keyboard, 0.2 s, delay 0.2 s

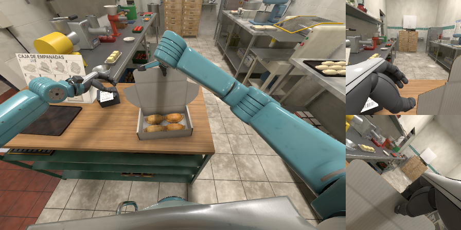R -38 267 481, -3 94 34, -9 -34 93, 1, tips 15 39 126, 21 55 126, 4 55 126. L -278 328 457, 66 68 32, 28 18 -94, 34, tips 15 -22 124, 21 -71 125, 4 -71 125. Base. Camera 558, 0 76 65, 100 0 0

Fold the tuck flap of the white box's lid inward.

R> d1 f8 s11 i12 j1 x1 thumb 1 12 -6 index -1 -8 -5 middle 0 -4 -3 L> x1
